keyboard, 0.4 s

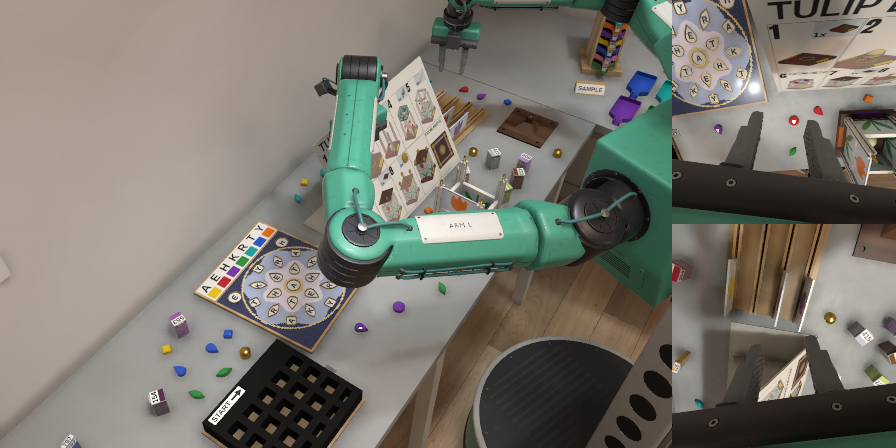R 283 957 1437, 1 100 -1, 96 -1 -27, 40. L 38 914 1033, 0 100 -1, 77 1 64, 40. Base. Camera 1176, -1 73 68, 100 1 0

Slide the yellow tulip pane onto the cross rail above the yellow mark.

R> a34 f63 w82 e17
